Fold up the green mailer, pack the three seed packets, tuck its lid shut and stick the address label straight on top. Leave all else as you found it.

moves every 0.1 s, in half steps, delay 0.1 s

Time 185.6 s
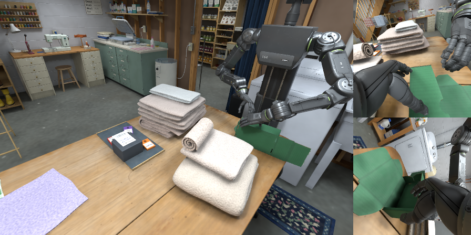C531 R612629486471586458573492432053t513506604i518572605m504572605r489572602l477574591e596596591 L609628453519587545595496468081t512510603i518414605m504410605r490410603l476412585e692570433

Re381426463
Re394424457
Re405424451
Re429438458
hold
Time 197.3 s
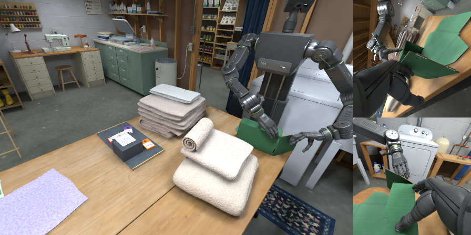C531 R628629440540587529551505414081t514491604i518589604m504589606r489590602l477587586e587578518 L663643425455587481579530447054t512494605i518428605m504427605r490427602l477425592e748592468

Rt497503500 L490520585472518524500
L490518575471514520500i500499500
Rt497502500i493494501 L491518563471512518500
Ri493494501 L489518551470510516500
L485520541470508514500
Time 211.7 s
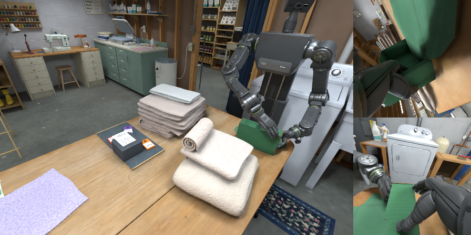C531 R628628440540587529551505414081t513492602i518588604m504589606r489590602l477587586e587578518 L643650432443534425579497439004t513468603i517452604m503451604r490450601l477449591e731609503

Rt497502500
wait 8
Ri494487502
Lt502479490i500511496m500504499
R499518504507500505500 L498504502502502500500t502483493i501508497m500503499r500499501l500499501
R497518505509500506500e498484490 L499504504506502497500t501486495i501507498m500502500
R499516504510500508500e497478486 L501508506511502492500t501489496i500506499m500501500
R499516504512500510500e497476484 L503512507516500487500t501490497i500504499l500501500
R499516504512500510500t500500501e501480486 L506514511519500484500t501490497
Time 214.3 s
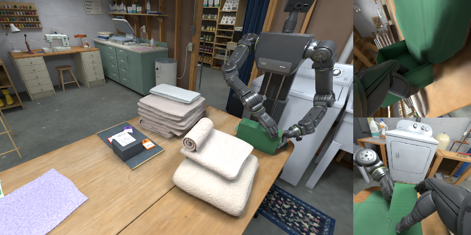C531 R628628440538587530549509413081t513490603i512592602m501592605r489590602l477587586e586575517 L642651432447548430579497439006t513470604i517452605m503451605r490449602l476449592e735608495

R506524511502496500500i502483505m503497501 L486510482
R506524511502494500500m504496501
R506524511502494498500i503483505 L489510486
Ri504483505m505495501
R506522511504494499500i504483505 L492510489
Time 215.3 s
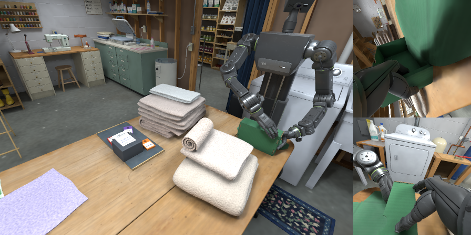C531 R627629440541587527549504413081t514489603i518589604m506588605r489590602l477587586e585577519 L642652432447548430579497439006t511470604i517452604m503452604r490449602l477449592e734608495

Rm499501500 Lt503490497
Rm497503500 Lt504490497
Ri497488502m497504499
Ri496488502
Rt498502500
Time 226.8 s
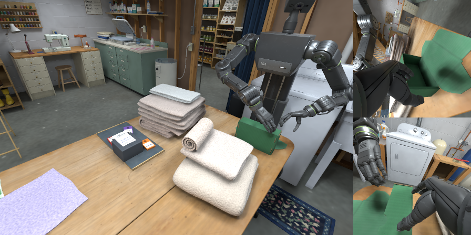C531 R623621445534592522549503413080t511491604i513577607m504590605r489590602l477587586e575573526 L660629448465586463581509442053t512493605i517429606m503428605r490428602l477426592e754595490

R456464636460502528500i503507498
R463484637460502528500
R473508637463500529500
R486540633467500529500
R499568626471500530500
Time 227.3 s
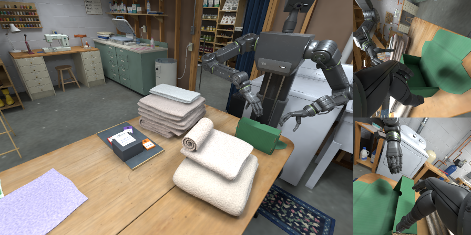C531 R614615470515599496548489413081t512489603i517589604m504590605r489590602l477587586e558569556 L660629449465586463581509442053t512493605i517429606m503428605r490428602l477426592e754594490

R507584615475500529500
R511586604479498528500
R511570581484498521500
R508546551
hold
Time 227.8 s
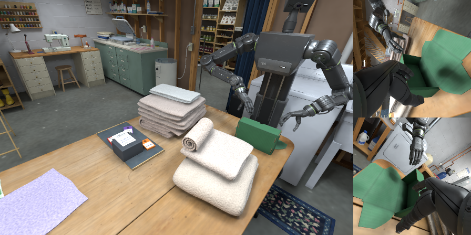C531 R614629491496598478551483416081t512489603i517589604m504590605r489590602l477587586e561578580 L660629449465586463581509442053t512493605i517429606m503428605r490428602l477426592e754594490

hold
hold
R502502502
Ll499498499
Lt500502500i500497500m501504499r500501500
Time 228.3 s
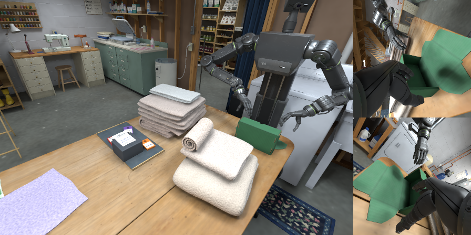C531 R614632494494597476552483416081t512489603i517589604m504590605r489590602l477587586e562579583 L660629449465586463581509442053t512493605i517429606m503428605r490428602l477426592e754594490

Lt500507500i498491500m501518492r500513497l500505501
Lt500513500i497486499m501530477r501532482l503524498
Lt500515499i496486498m501530466r501535465l506542479
Lt500511498i498491498m500518468r501526461l505536462
Lm500507481r501509473l502517462
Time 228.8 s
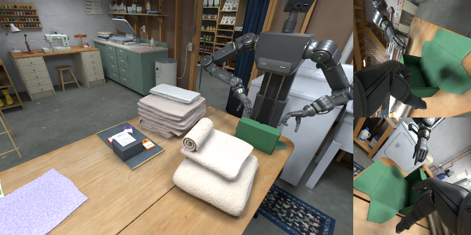C531 R614632494494597477552483416081t512489603i517589604m504590605r489590602l477587586e562579583 L660629449465586463581509442057t512505605i515415605m504457584r491457585l480450589e754594490

Li499499499m501502491r501502489l500502478
Lm501500496l500499492
Lr500500496l500499497
hold
Ri499500500m499488500r500494501 Lr500500498
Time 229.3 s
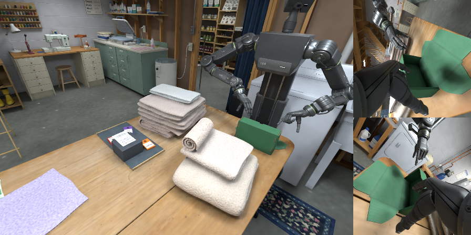C531 R614632494494597477552483416081t512489603i517589604m504590605r489590602l477587586e562579583 L660629449465586463581509442061t512510603i513411603m505463563r492467558l482468551e754594490

Ri497500500m500464491r500472499l501486505 Lr500500499
Ri496500500m501451471r502448478l504460500
Ri496500500m502462462r502452460l506447478
Rm501481469r504472456l504461459
Rr502493473l503486464
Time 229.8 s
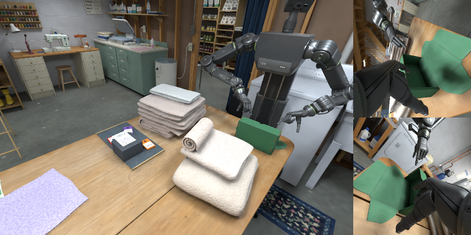C531 R614632494494597477552483416063t512489603i514589604m504542580r490541584l479547588e562579583 L660629449465586463581509442061t512510603i513411603m505463563r492467556l482467550e754594490

Rm500498494r500499489l500500484
Rm500499496r500500496l500501494
hold
Rl501500498
hold
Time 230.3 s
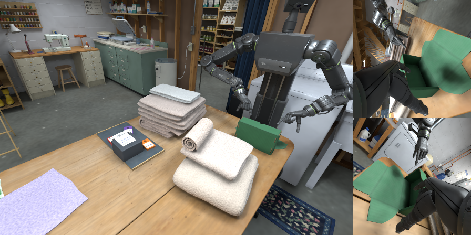C531 R614632494494597477552483416061t512489603i513589604m505536562r492534555l482533550e562579583 L660629449465586463581509442061t512510603i513411603m505463563r492467556l482467550e754594490

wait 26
Re510514512
Re527532523
Re541546533
Re551552535
Re558556536
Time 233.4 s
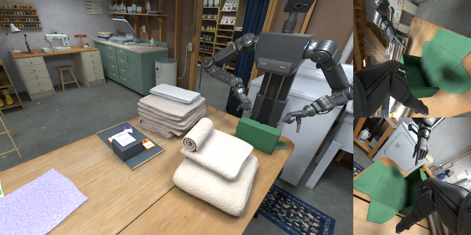C531 R614632494495597477552483416061t512489603i513589604m505536562r492534555l483532551e566583586 L660629449465586463581509442061t512510603i513411603m505463563r492467556l482467550e754595490

Re565558534
Re562552529
hold
hold
hold
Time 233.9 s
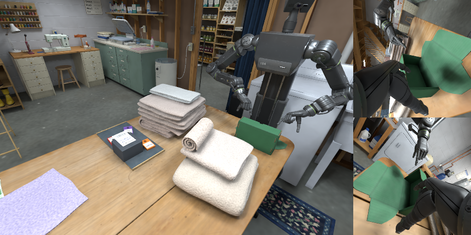C531 R614632494495597477552483416061t512489603i513589604m505536562r492534555l483532551e577593592 L660629449465586463581509442061t512510603i513411603m505463563r492467556l482467550e754594490

hold
hold
hold
Rt500504501i500492500 L478528512502502498500t500492501i499508500e479518498
Rt500509500i500486493 L456554525503506493500t500490498i499512497e458536496
Rt500511496i500485489 L433582535502508487500t500490498i500510497e436552494
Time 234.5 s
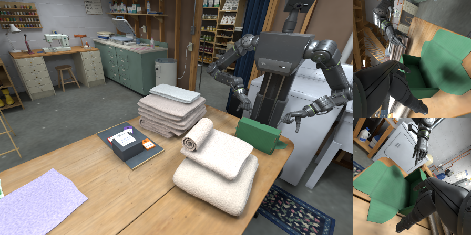C531 R614632494494597477552483416056t512491604i513584605m505536562r492534555l483532551e578594593 L658631450465586464581508442055t512507604i513416604m505463563r492467556l482467550e753595490

R504506501500502500500t500513490i500488487 L424594541501510486500t500494499i500503501e424554496
R525518503500514498500t501512487i501490492 L425602543501510486500t501493501i501505501m500500498r500499499l500500499e420552499
R552532508501528494500t501511490i501494497 L432602539502508487500t500499498i500500499m500501500r500499500l500501500e425544502
R574544513502540489500t501511495i501496500 L449598530502506489500t500497499i500504498m500500499e440534503
R586548512502546487500t499501500i500498500l500500499 L469590520t500495499i500505499m500500498r500500498l501500498e456522504
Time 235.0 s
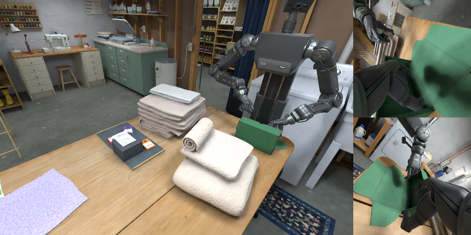C531 R618634495494597477545482412028t513510592i513565591m505536562r492534555l483532551e582597594 L644650457471590467578502438040t513497602i513425602m505463562r492466555l482467550e739605490

R588550512502550487500t500503499i501494499m500500498r500500499l500500498 L486576511t500502498i500498499m500500501r500501500l501500500e472514503
R588550512502550487500t500503499i500498500m500501500r499500500l500501500 L495560505t499503498m500500501r500500501e484508503
R588552514504550487500t500503499i500498500r499500500l500501500 L496538499t500505498
R586550514504548489500t500501500i499501501m500500501r500500501l500500501 L495520495
R582550513504546489500t500499500i500499500 L490512490t499501501
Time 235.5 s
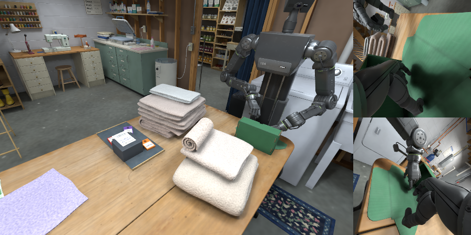C531 R636644497496598481512481403021t513516591i514562591m505537562r491534555l482533550e609608599 L641662458473591467577500437042t512498599i512423600m505463562r492466556l482467550e733608491

R573544509502540491500t500502499i500496499m500500499r500500499l500500499 L485512483
R550532505501528494500t500501500i500501500m501500500r500501500l501500500 L481512477t499500501
R527518501r500501500l501500500 L481512477t501500500
Rm500500501r500500501 L485512483
Ri500501500 L487512486t502501500
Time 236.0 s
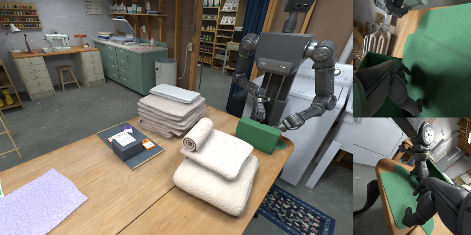C531 R647650499497598483490482402020t513516591i514562591m506537562r492534555l483533550e634608602 L639662456473590467578500437043t510498599i512422600m505463562r492466556l482467550e731609489

L492516491t503501501
L497520494t504501501
L497522494
hold
R497504496
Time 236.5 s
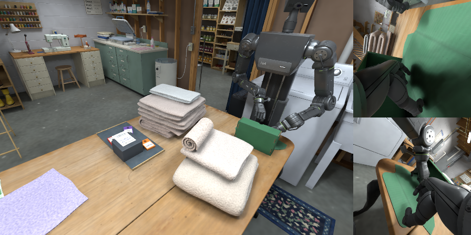C531 R647650500497598482490482402021t513516591i514562591m505537563r492534556l483533550e634608602 L638662455473590466578500437043t511499599i512422600m505463562r492466556l482467550e729609488

hold
Lt504501501
Lt505500501
Li501501502
hold
R497504493
R494504491 Lt506500500i502501501
R494504491
hold
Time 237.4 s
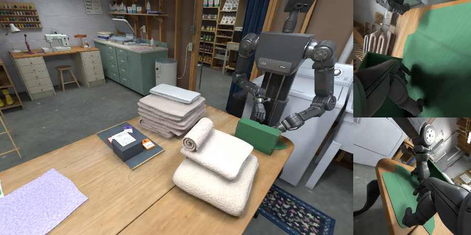C531 R647651499497598482490482402021t513516591i514562591m505537563r492534556l483533550e634608602 L638661455473590467577500437043t512499599i512423601m505463562r492466556l482467550e729610487

hold
hold
R503526504 Lt506500501
R508548511
R508566509
R503568504
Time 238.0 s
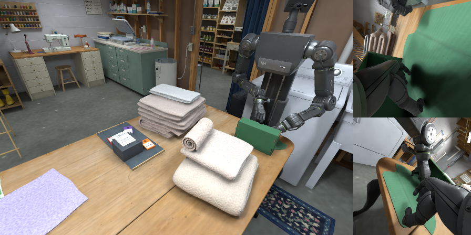C531 R647653499497598482490482402021t513516591i514562591m505537563r492534556l483533550e634608602 L638661455473590467577500437043t512499599i513423600m505463562r492466556l482467550e729610487

R497562496
R493550493
R490534488
R487518484
R485510483
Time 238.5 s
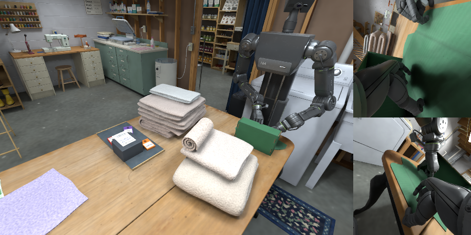C531 R648664500497598482490482402021t513516590i514562591m505537563r492534556l483533550e635609601 L638661455473590467577500437043t512499600i513423600m505463562r492466556l482467550e729610487

R482510481 Li501501500
R482510481 Lt507500500
R482510479
R486506482
R489500484t496502501
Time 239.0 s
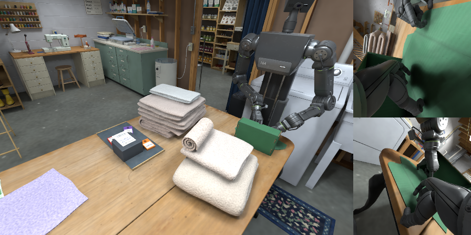C531 R646664498497599483489483402023t516515590i514562591m505537563r492534556l483533550e634610599 L638662455473590466578499437043t512499599i512423600m505463562r492466556l482467550e729610487

R492496487t495503500 Li502501501
R492492487t495504500
R492486489t495505499
R494482491t496506498 Li503501501
R494478489t497507497
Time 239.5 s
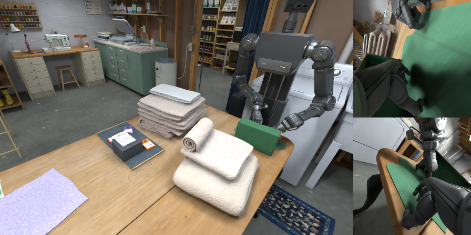C531 R645662497497599483489483402025t514512592i514562591m505537563r492534556l483533550e633610598 L638662455473590466578499437043t512499599i511423600m505463562r492466556l482467550e729610487

R492474487500498500500t497508497 Lt507500501
R486466480t498508497 Li504501501
R482462479500496500500t501502499 Li504502501
R476462472500492500500t502498501
R471464467498490500500t502497501
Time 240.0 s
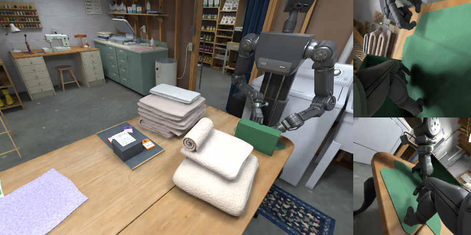C531 R643656494497598483490483402018t511520589i514562591m505537563r492534556l483533550e631611597 L638662455473590466578500437043t512498599i512422600m505463562r492466556l482467550e729610488

R468474461494488499500
R466482460490488500500 Li504502501
R466492458486488501500
R464502458484488499500
R466512458484488499500
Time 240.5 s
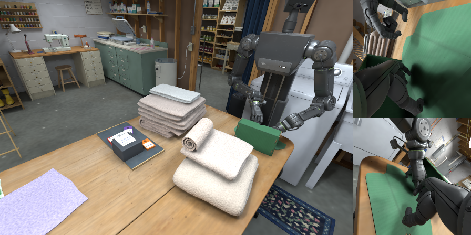C531 R637651487498598478498478402020t513517590i514562591m505537563r492534556l483533550e622612592 L638661455473590466578500437043t512498600i512422600m505463562r492466556l482467550e729610488

R466522460486490499500 Lt506500501
R469530463488490500500
R474536468490492500500 Lt506500500
R479544475492492500500
R482544481494496499500 Lt505501500
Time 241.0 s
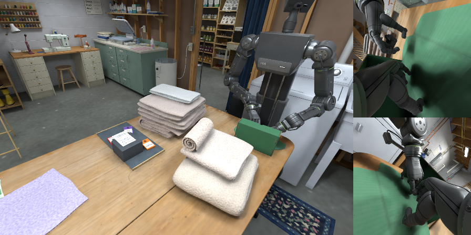C531 R631654480501595469505469405020t513517590i514562591m505537563r492534556l483533550e614612588 L638661455473590466578500437043t512498600i513422600m505463562r492466556l482467550e729610488

R487536486496498499500 Lt506501500
hold
Li504503501
Li503502501
hold
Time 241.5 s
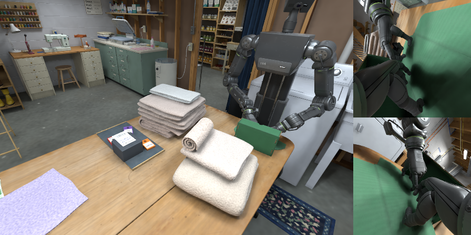C531 R629660477502594466506466406020t513517590i514562591m505537563r492534556l483533550e612613585 L638662455473590467578500437043t512499599i513423600m505463562r492466556l482467550e729610487

R502498500
R507476507502502500500 Lt506500501
R515450515506504501500
R526442530512508500500 Lt506499501
R534448540516512501500
R544460551522516500500e555498534
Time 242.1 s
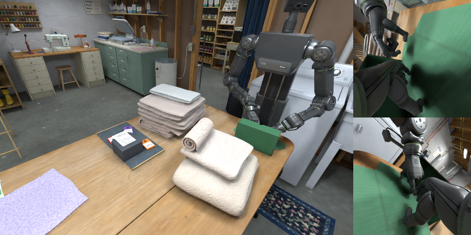C531 R631654480501595468505468405020t513517590i514562591m505537563r492534556l483533550e614612588 L638662455473590466578500437043t512498599i513423600m505463562r492466556l482467550e729610488

R547468554522518500500
R536478542518514501500
hold
hold
Lt506500500
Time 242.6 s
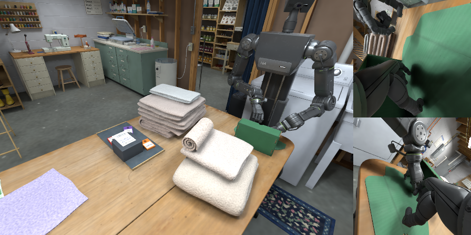C531 R639647489498598480496480402020t513517590i514562591m505537563r492534556l483533550e624612593 L638662455473590466578500437043t511498600i513422600m505463562r492466556l482467550e729610488

Li503503500
hold
Lt505500501
hold
R500506498 Li503504501
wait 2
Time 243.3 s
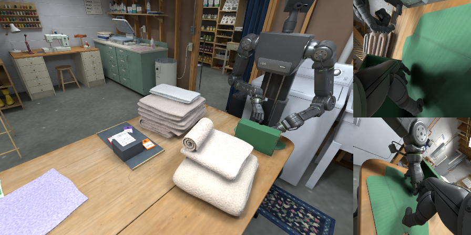C531 R639647490498598481495480402020t513517590i514562591m505537563r492534556l483533550e624612593 L638662455473590466578500437043t511498600i513423600m505463562r492466556l482467550e729610488

R500504498
Li503503502
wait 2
R512518518502500500500 L502512498t506504504i504498506
R522534539 L502504498t506509504i505495506
R531554555504500499500 L502496498t507510503i505494504
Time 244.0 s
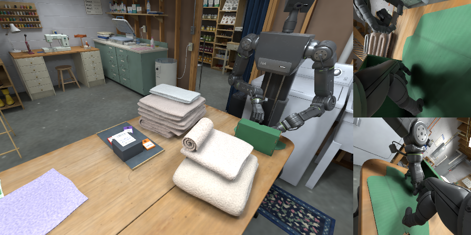C531 R640647490498598481495481402020t513517590i514562591m505537563r492534556l483533550e625612594 L638661455473590467578500437043t511498601i513423602m505463562r492466556l482467550e729609488

R531564555 L500494498t506507501i505495501
R522570541 L501488508500494498500t507503500i503496498
R513570526502500500500 L507486517500490500500t505501500i503495498
R504562511 L508494519500488500500t497503499i499492497
R501552504 L507506513t494504499i496492497
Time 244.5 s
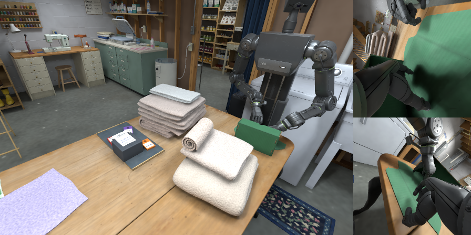C531 R644658499498598482495482402020t513517590i514562591m505537563r492534556l483533550e629609602 L638659455474591467579501438053t519507604i517419607m505463562r492466556l482467550e731609488

R498534498 L503516506
R498520498 L500522502i497495498
L500524500t498500500e495502505
L500524498e495504505
L500522498
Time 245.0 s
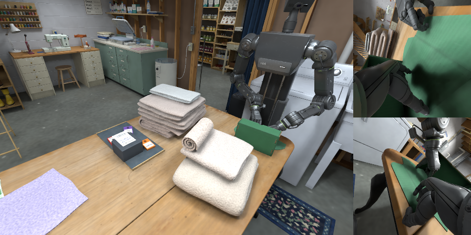C531 R645664499498599483495483402020t513517589i514562591m505537563r492534556l483533550e630609601 L639661457475591466581501441060t513511603i513414605m505463562r492466556l482467550e731609491

Rt501498502 L500524498i500496499
R494508491
R489508486 Lt503498501i502496499
R486510480 Li503496499
R484510479t500498502 Lt505498501i504497499
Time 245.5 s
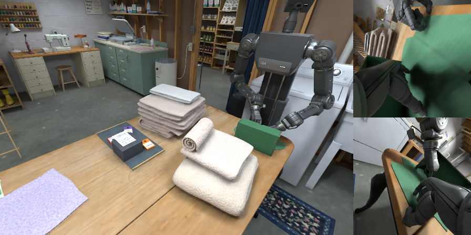C531 R644664499498599483495483402020t514517590i514562591m505537563r492534556l483533550e629610600 L639662458474590465581501442062t509512602i510412604m505463562r492466556l482467550e731609492

R484510479 Lt506498501i505497499
R484510481t499499502 Lt507497501i506498500
R486506482t497500502
R489502486t496502502 Lt508496502i507499501
R492496487 Lt509496502i507500501
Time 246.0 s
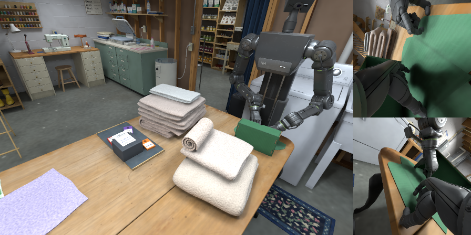C531 R643664497499599484495484401024t517513591i514562591m505537563r492534556l483533550e628611598 L639662457475590465581500442064t509512602i510409603m505463562r492466556l482467550e730610492

R492494491t495504501 Lt509495502
R492488491t494505500 Lt509495502i507501501
R492484491t494506499 Lt510495502i508501501
R492478491t494507498 Lt510494502i507502501
R492474487t495509497 Lt511494502i508503502
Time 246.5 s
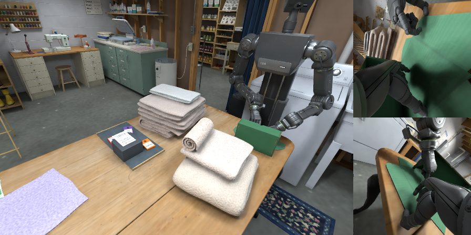C531 R642662496498599483495483402026t515511593i514562591m505537563r492534556l483533550e627611598 L639662457475590465582500442064t510512602i511408603m505463562r492466556l482467550e730610492

R486466482500498500500t496510496 Lt511494502
R483460473500496500500 Lt511493502i507505502
R480462469500494500500t502500499 Lt512493502i507506502
R475464466496490501500t503497501
R473472462492488500500 Lt512492502i506507503
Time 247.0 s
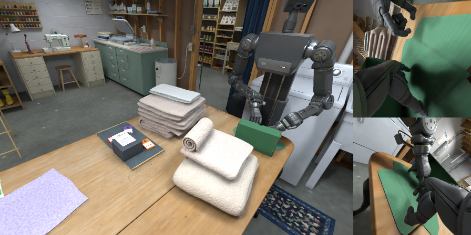C531 R639655493499598483496483402017t511520589i514562591m505537563r492534556l483533550e624611595 L639662457475590465581500442064t511512602i513407602m505463562r492466556l482467550e730610492

R468480459490488500500 Li506508503
R467492455486488499500 Li506509503
R467502455486488499500 Li506511504
R467512455484488499500 Lt512492502i506512504
R468520459486488499500 Lt511493502i505514505
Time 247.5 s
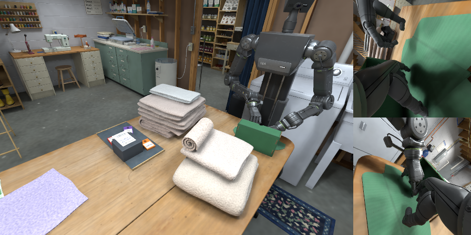C531 R634651485500597476504476403020t513517591i514562591m505537563r492534556l483533550e615612590 L639662457475590465581500442065t511513602i513408602m505463562r492466556l482467550e730610492

R473530464486490499500 Lt510494501i505516505
R476536468487492498500 Li505517505
R481544475492494500500
R484544481494496499500 Lt509494501
R492534487 Lt508494501
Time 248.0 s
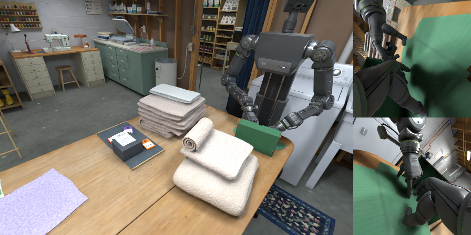C531 R628656478503594467510467406020t513517591i514562591m505537563r492534556l483533550e608612585 L639662457474590465581501442064t511512602i513408603m505463562r492466556l482467550e730610492

Lt507495501
R499510496 Lt504494501
Lt505494501
Lt506494502
R500498500
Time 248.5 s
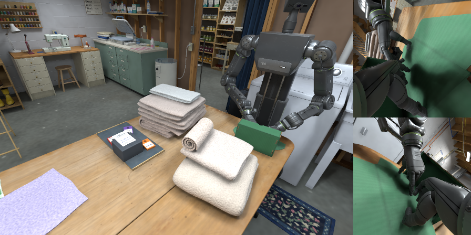C531 R627660476504594466511466407020t513517591i514562591m505537563r492534556l483533550e607612583 L639662457473590466581502441064t510512601i513409603m505463562r492466556l482467550e730610491

R507474507504502501500 Lt503494502
R515450517506504501500e502496522 Lt506494502
R526442532513508502500
R533448545516512501500
R541458555521516502500
